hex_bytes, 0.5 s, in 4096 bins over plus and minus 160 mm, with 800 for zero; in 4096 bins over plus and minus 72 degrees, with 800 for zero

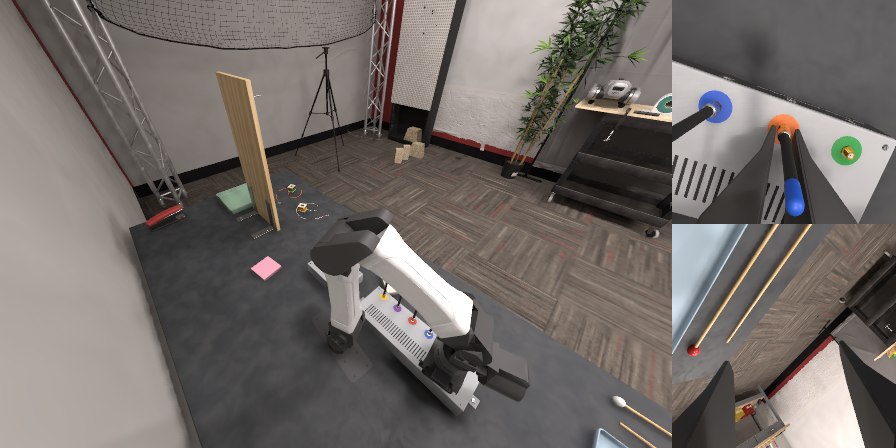R 600 479 -34, 59 67 45, -15 -46 87, 75. L 273 593 243, 17 96 23, 77 1 -63, 13. Camera 656, 0 64 77, 100 0 0

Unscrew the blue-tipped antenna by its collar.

8008008008008008000008018058008327FC73CFFF
